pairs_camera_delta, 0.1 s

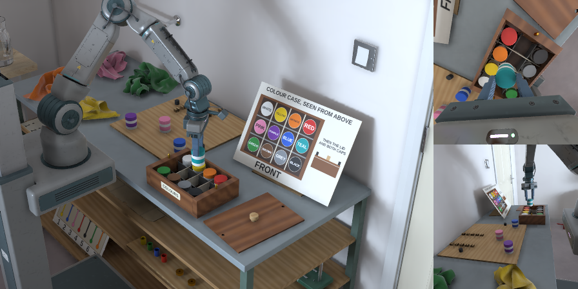R -62 13 2193, -1 85 53, -22 51 -83, 43. Base. Camera 2108, 0 -85 -53

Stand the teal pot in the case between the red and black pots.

position x=+24 y=+28 z=-40 rotation rx=-0.1 ry=+0.1 rz=-0.2 grip=-6 | base forward=+0 left=+0 turn_left=+0.0
